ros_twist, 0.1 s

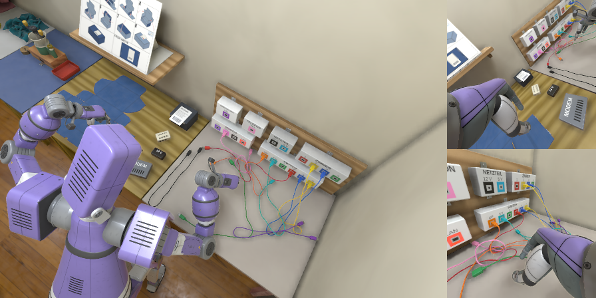R 478 -388 103, 50 3 -87, 6 -100 0, 16, tips 15 25 124, 15 68 125, 6 44 74, -10 40 66. L 458 219 263, 0 -1 -100, -82 57 0, 15, tips 15 -25 124, 15 -68 125, 6 -43 75, -10 -40 67. Base. Camera -61 -382 1251, 51 5 -86, 27 -96 10

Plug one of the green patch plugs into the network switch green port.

right_twist: {linear: {x: 0.120, y: 0.089, z: 0.016}, angular: {x: 0.00, y: 0.01, z: 0.34}}
right_gripper: {position: 0.016}
right_thumb: {thumb_x: 0.000, thumb_y: 0.000, thumb_z: 0.000}
right_index: {index_x: 0.000, index_y: 0.000, index_z: 0.000}
right_middle: {middle_x: 0.000, middle_y: 0.000, middle_z: 0.000}
right_ring: {ring_x: 0.000, ring_y: 0.000, ring_z: 0.000}
left_twist: {linear: {x: 0.000, y: 0.000, z: 0.000}, angular: {x: 0.00, y: 0.00, z: 0.00}}
left_gripper: {position: 0.016}
left_thumb: {thumb_x: 0.000, thumb_y: 0.000, thumb_z: 0.000}
left_index: {index_x: 0.000, index_y: 0.000, index_z: 0.000}
left_middle: {middle_x: 0.000, middle_y: 0.000, middle_z: 0.000}
left_ring: {ring_x: 0.000, ring_y: 0.000, ring_z: 0.000}
cmd_vel: {linear: {x: 0.000, y: 0.000}, angular: {z: 0.00}}
